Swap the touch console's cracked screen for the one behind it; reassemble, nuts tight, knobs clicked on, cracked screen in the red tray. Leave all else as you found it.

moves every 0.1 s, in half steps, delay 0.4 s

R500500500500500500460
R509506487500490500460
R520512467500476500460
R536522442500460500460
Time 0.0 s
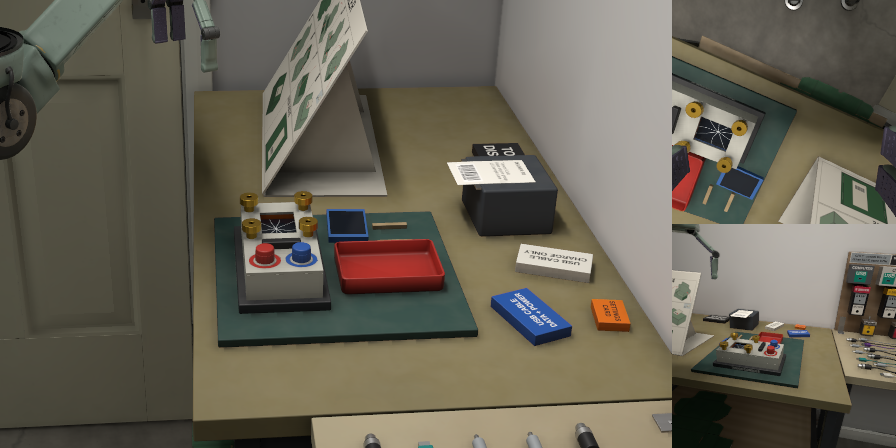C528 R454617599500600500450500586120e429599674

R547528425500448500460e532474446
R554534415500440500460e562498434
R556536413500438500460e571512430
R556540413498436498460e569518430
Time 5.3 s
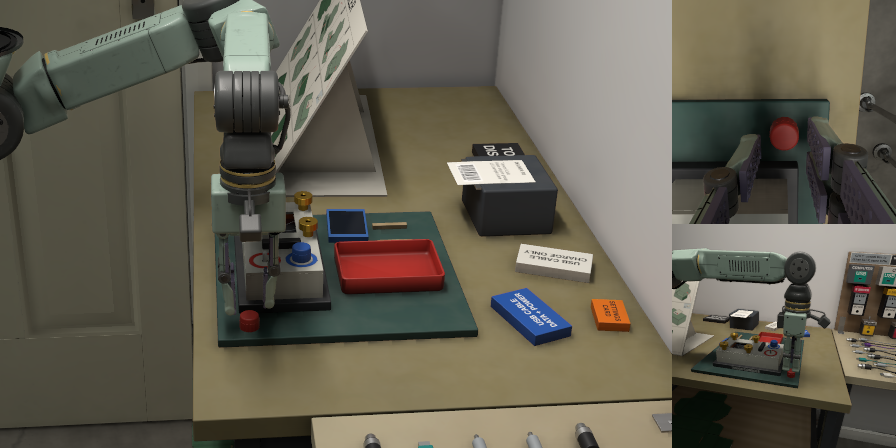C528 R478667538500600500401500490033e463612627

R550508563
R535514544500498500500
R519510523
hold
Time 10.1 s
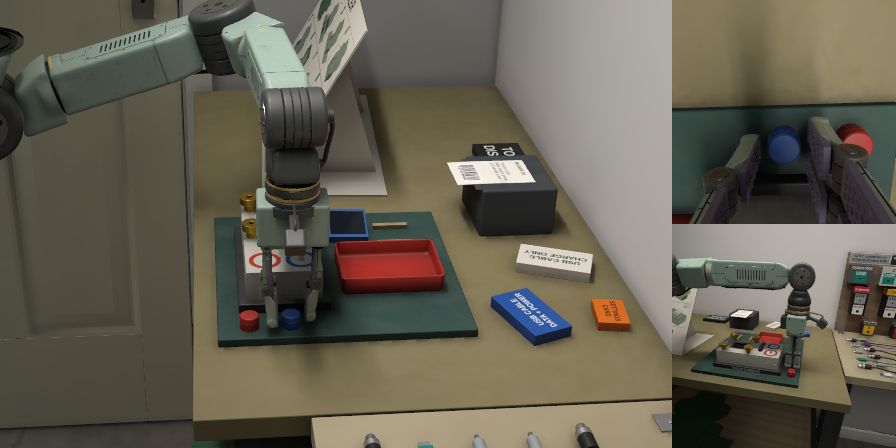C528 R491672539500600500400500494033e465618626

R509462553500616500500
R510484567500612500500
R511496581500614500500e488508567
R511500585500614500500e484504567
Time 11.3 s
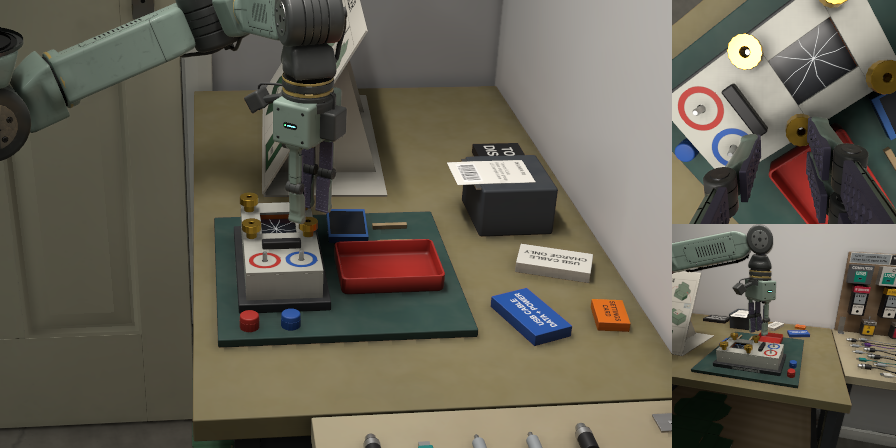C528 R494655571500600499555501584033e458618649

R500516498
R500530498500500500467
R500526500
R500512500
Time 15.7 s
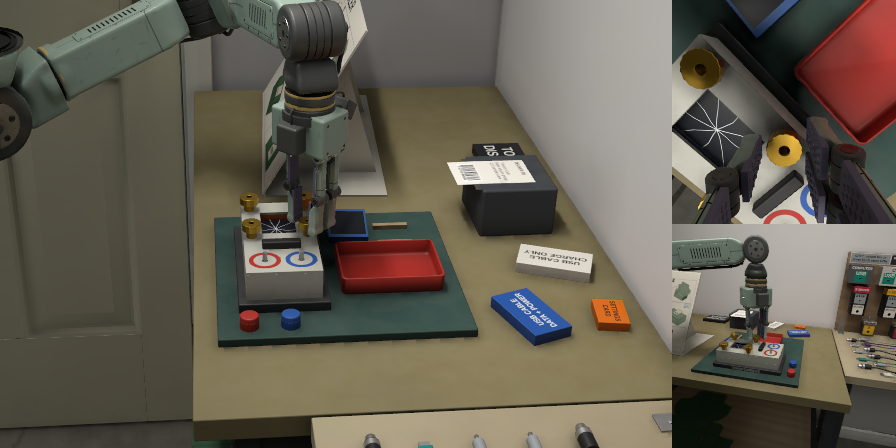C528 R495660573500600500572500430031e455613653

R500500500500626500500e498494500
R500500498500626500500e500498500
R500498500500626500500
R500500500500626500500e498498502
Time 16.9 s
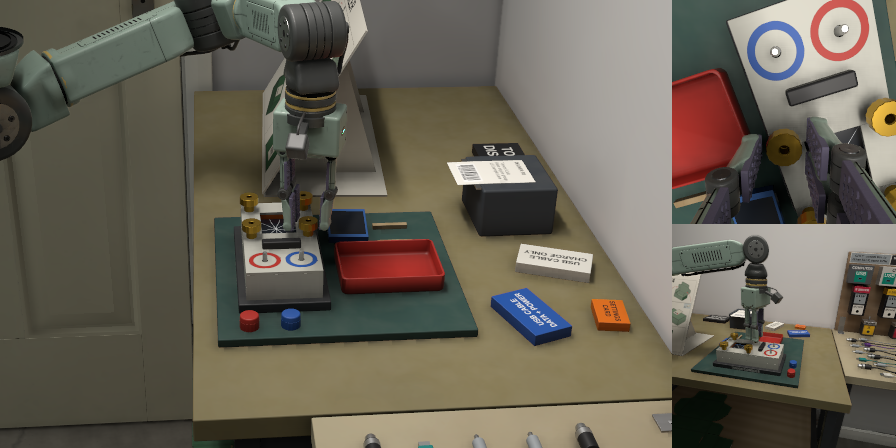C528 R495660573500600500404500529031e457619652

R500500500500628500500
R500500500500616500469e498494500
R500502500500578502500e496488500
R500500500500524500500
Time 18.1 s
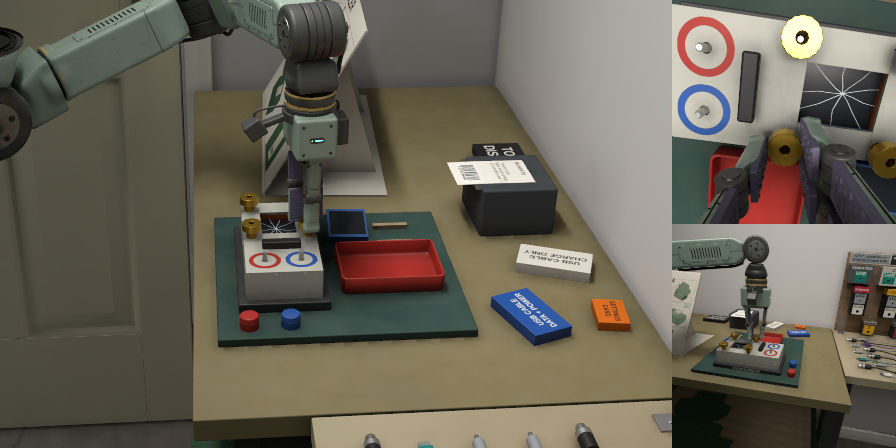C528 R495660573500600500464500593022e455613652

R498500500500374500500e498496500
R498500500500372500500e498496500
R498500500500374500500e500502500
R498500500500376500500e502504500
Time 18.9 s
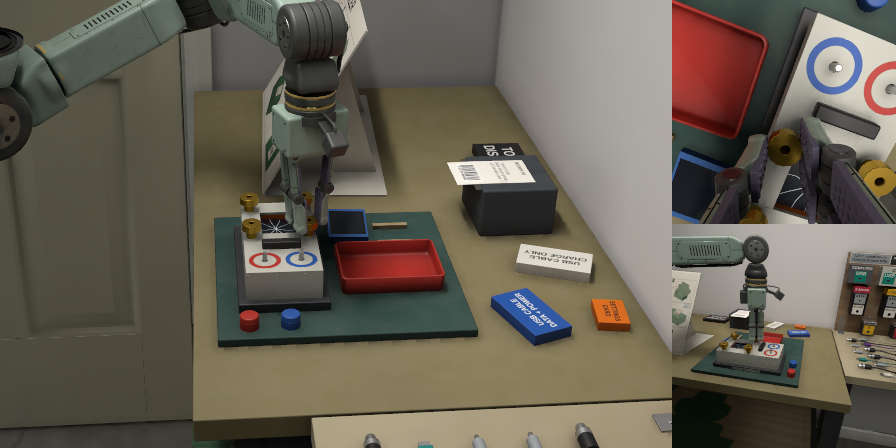C528 R495660573500600500416500446022e453610652

R500500498500374500500e500502500
R500500498500374500500e504510500
R500500498500372500500e500498498
R500500498500376500500e502506500
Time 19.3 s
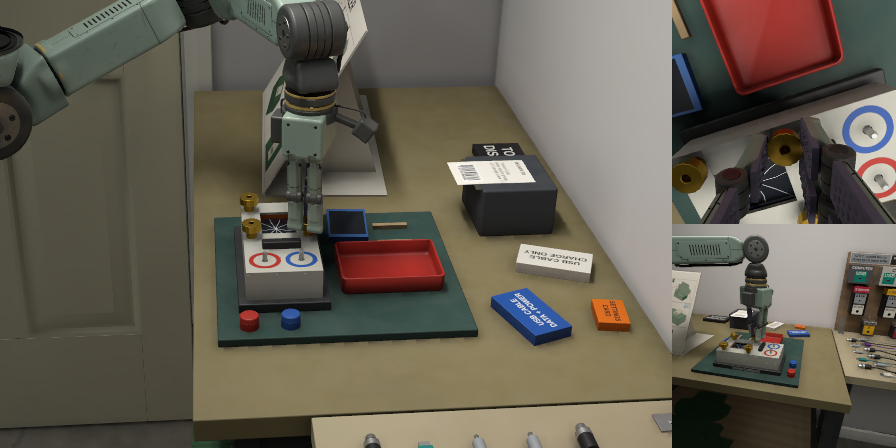C528 R495660573500600500502500400022e453609653

R500500498500372500500
R500500498500384500500e492480497
R500500500500422500500
R502500500500470500500
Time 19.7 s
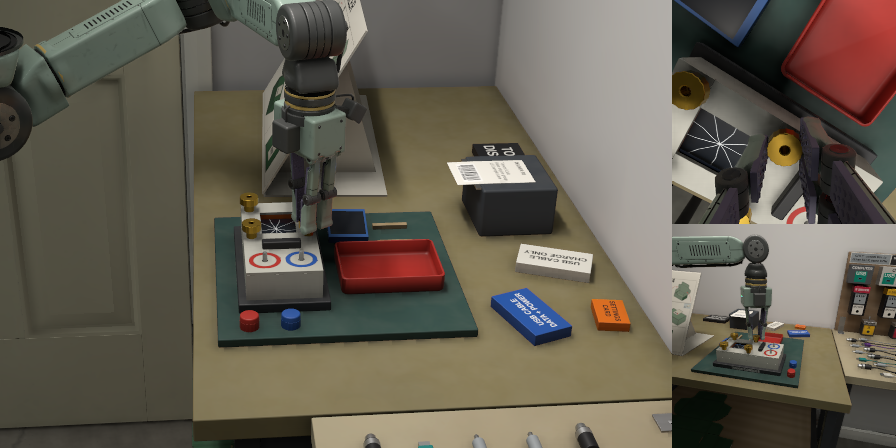C528 R495660573500600500572500431022e453610653

R502500500500494500500
hold
R502500500500500500510
R500500500500502500509
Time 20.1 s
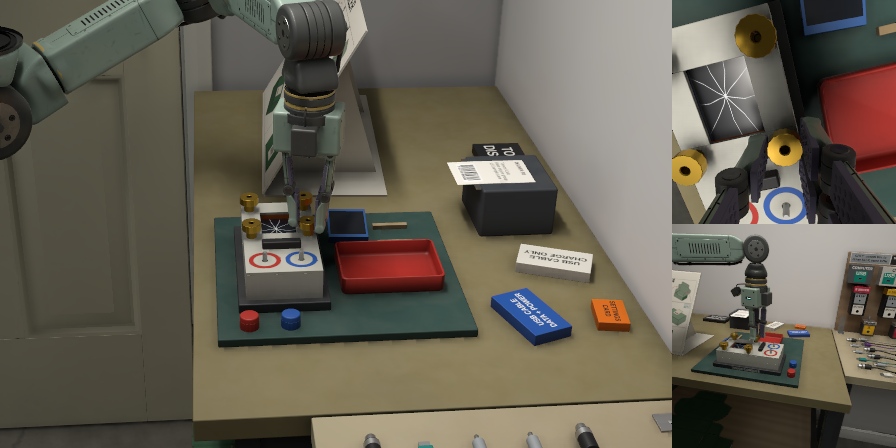C528 R495660573500600500599500490022e452607652

R500500500500510500500
R500500500500552500500
R500500500500596500500
R500502500500622500500
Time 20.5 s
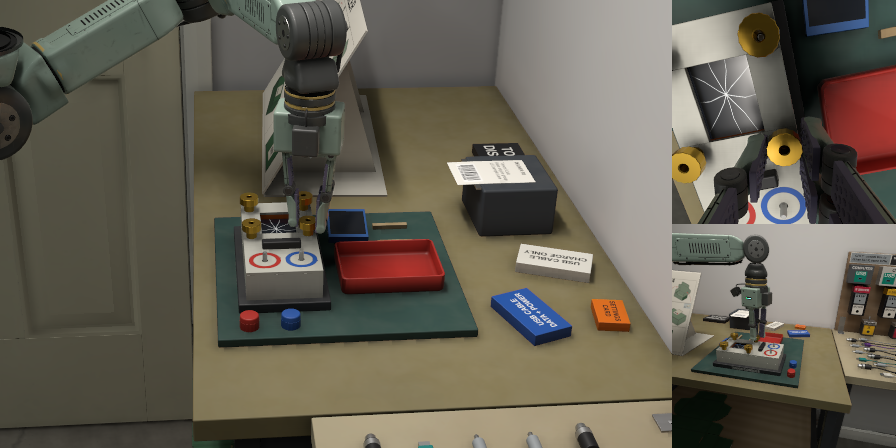C528 R495660573500600500600500491026e452607652

R500500500500626500500
R500500500500626500500e516540499
R500500500500626500500
R500502500500626500500
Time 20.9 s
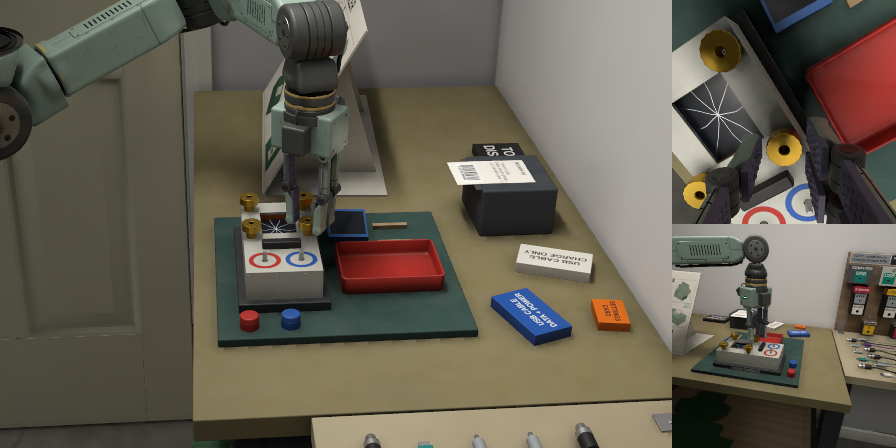C528 R495660573500600500579500439031e454612653

R500500500500624500500e502504498
R500500500500624500500
R500498500500626500500e498494500
R500500500500628500500e500496498
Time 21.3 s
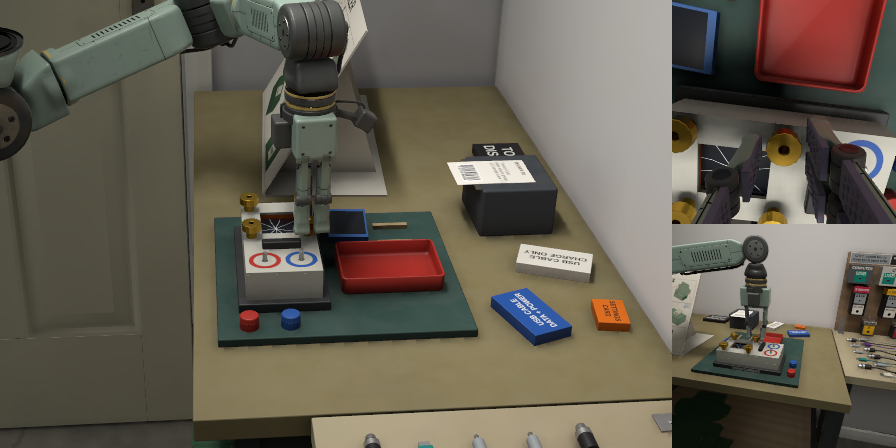C528 R495660573500600500501500400031e457619653

R500500500500628500500
R500500500498624500500e498496502
R500502500498624500500
R500500500500628500500e498496502
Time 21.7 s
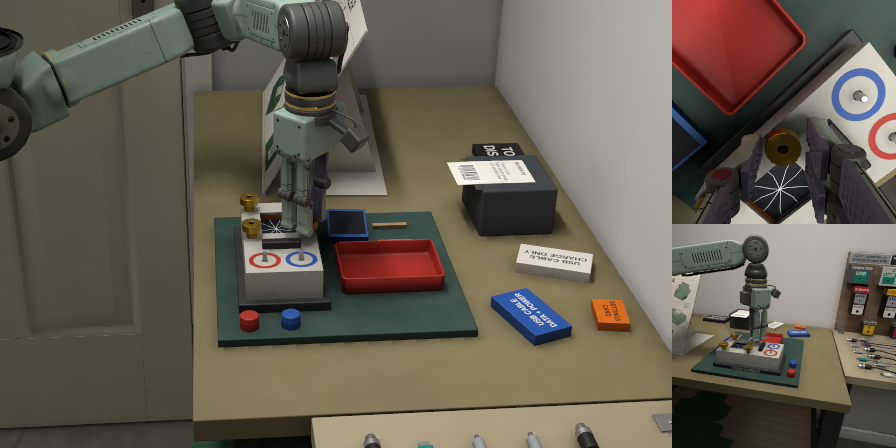C528 R495660573500600500423500436031e457618652

R500502500500626500500e500496498
R500498500500626500500
R500498500500628500500e498498502
R500500500500628500500e500500500
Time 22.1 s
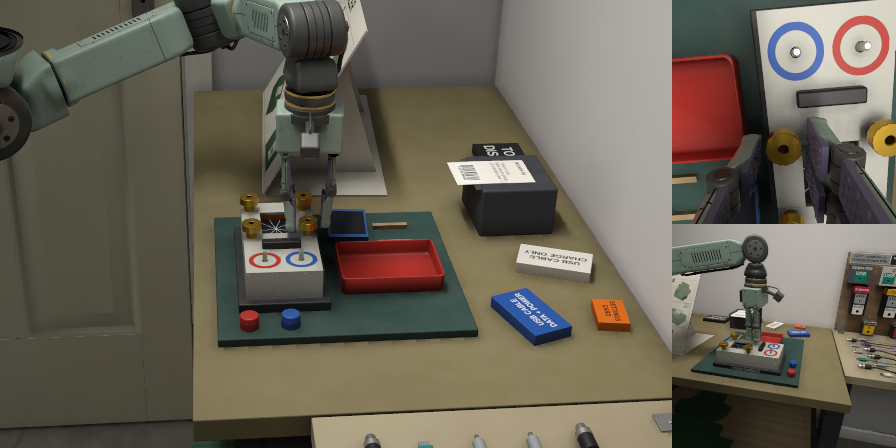C528 R495660573500600500400500508031e457619653

R500500500500626500500e500502500
R500500500500628500500e500500500
R500500500500618500469
R500500500500576500500
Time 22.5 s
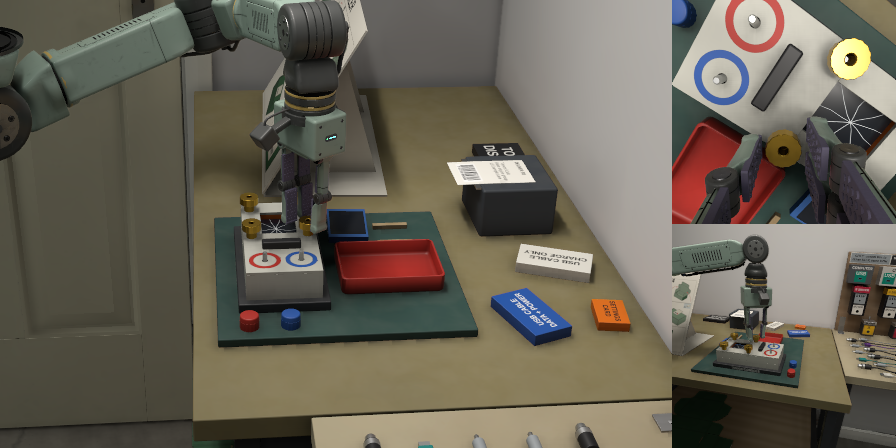C528 R495660573500600500443500582031e457619652

R500502498500522500500
R500500500500454500500e494484502
R500500502500404500500
R500500502500380500500
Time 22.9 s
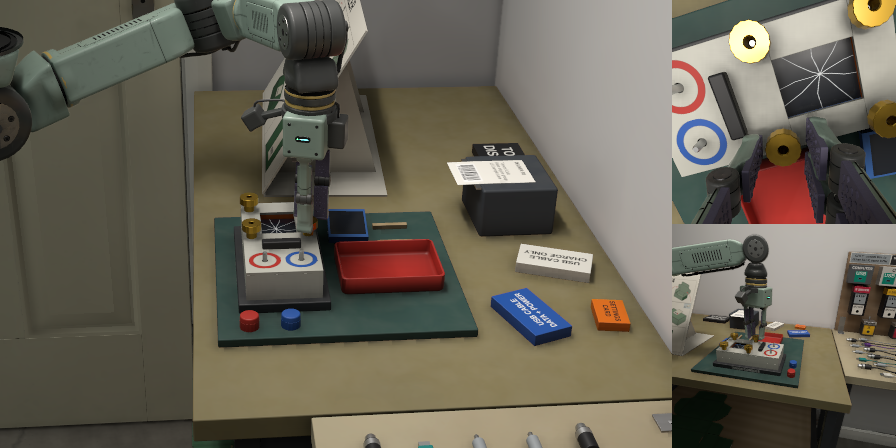C528 R495660573500600500524500597028e457619652

R500500502500372500500
R500500502500370500500
R500500502500370500500
R498500502500374500500e494486500
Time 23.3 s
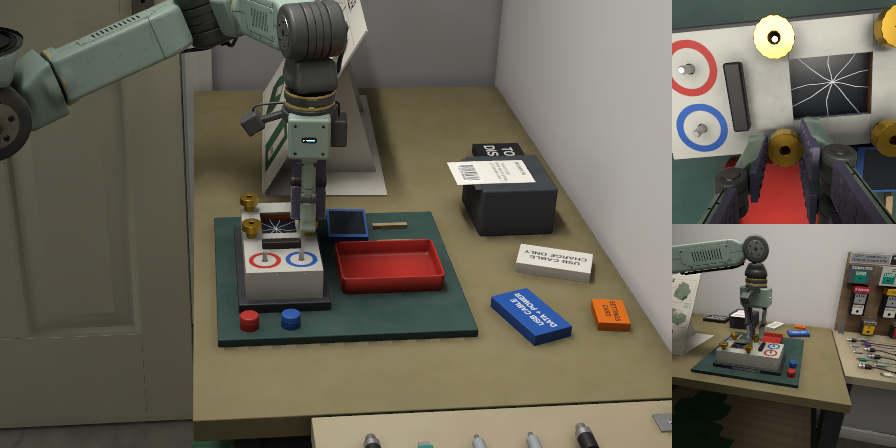C528 R495660573500600500487500599023e456618652

R498500502500372502500e498496500
R498500500500372502500e502506500
R498500500500372500500
R498500500502374502500e502502500
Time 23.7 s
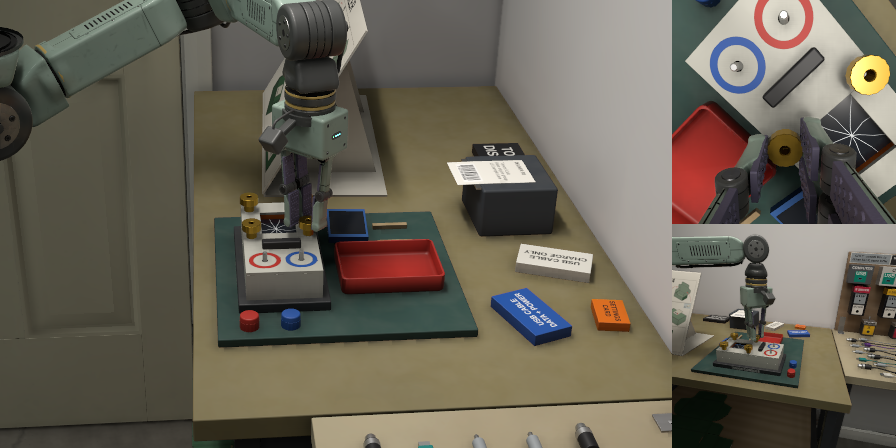C528 R495660573500600500414500551022e453610652

R498500500500374502500e500500500
R498500500500374500500e504510500
R498500500500372500500e500498498
R498500500500372500500e504506500
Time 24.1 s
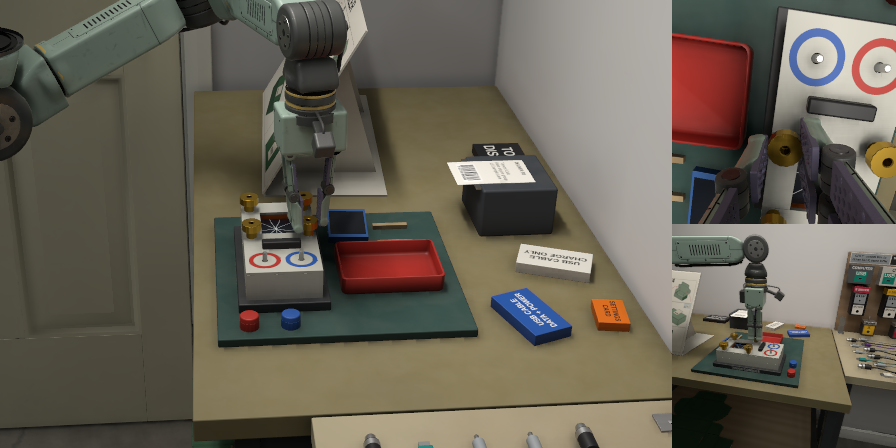C528 R495660573500600500406500465022e453609653

R498500498500372500500
R498500498500374500500e502502498
R498500498500376500500e500500498
R500500498500372502500e504510500
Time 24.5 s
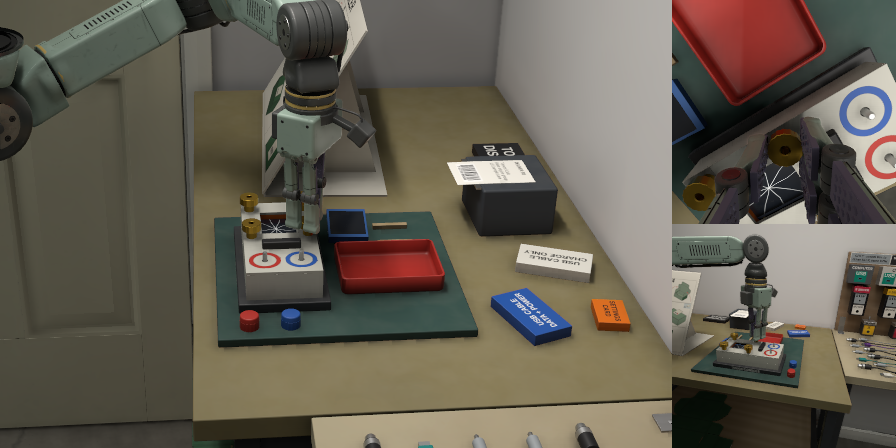C528 R495660573500600500469500405022e453610653

R500500498500372500500e500500498
R500500498500372500500e500498500
R500500498500380500500e500500500
R500500498500422500500
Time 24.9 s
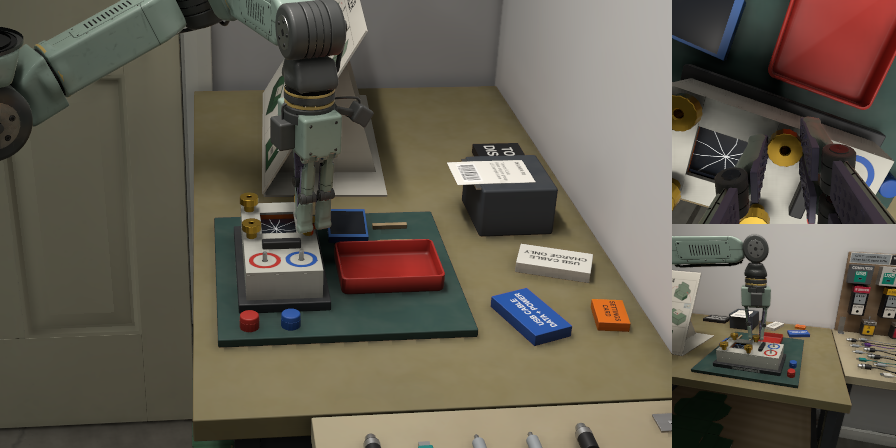C528 R495660573500600500554500416022e453610653

hold
hold
hold
R500500500500502500510
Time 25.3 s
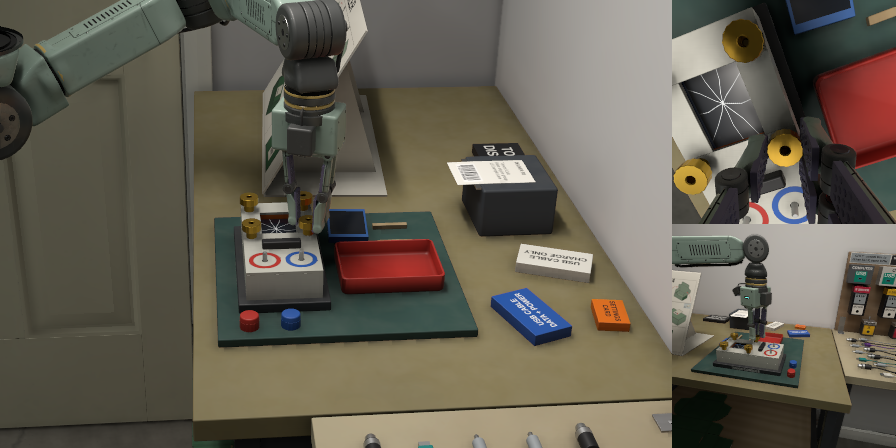C528 R495660573500600500599500488022e453610652

R500500500500510500509
R500500500500552500500
R502500500500596500500
R500502500500620500500e518542501
R500502500500624500500
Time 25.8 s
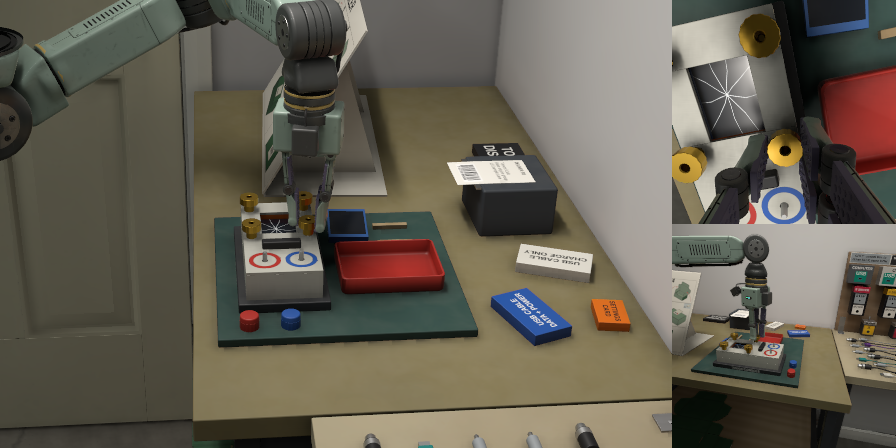C528 R495660573500600500600500490023e453609652

R500500500500630500500
R500500500500628500500e504514500
R500500500500626500500e500502500
R500500500500628500500
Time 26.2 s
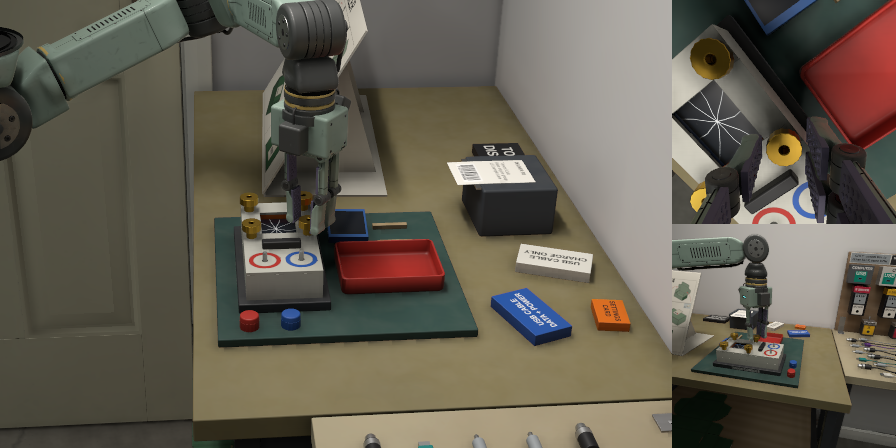C528 R495660573500600500580500440031e455614653

R500500500500626500500e498494500
R500500500500624500500
R500498500500624500500e500500500
R500500500500626500500e500500500
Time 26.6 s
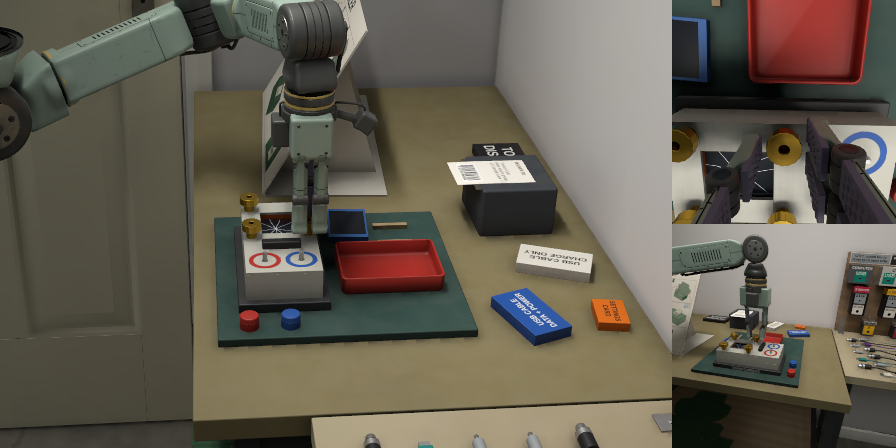C528 R495660573500600500502500400031e457619653

R500500500500626500500
R500500500500626500500e498494500
R500502500500628500500
R500500500500626500500e500500500
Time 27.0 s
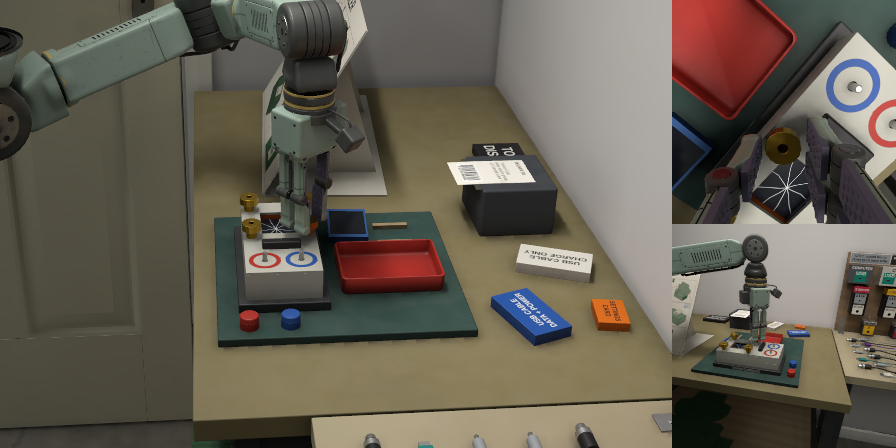C528 R495660573500600500424500435031e457619653

R500500500500626500500e498494500
R500500500500628500500
R500500500500626500500e500498500
R500500500500624502500e500500500
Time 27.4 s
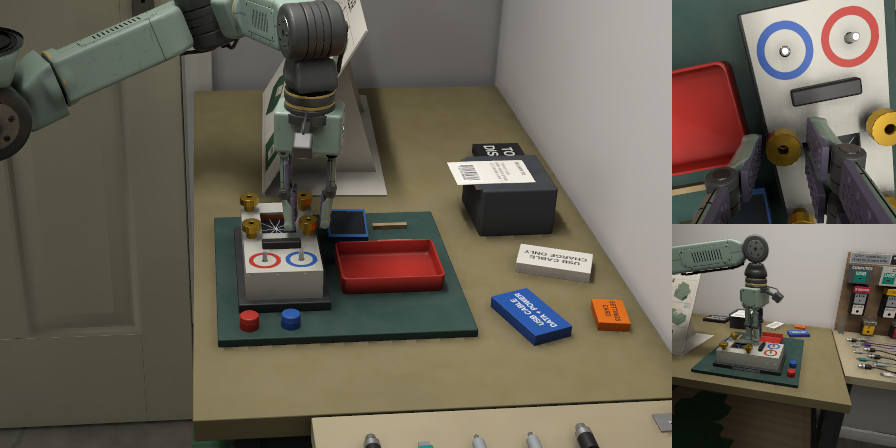C528 R495660573500600500405500530031e457619652

R500498500500624500500e502504498
R500500500500620500469e498496500
R500502500500578500500
R500500500500522500500
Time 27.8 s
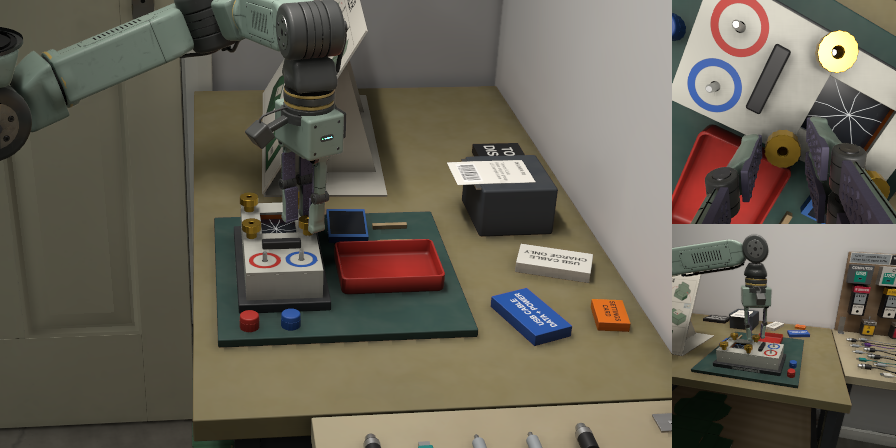C528 R495660573500600500454500589031e457619652

R500500500500454500500
R500498500500404500500e488466499
R500498500500378500500
R500498502500374500500
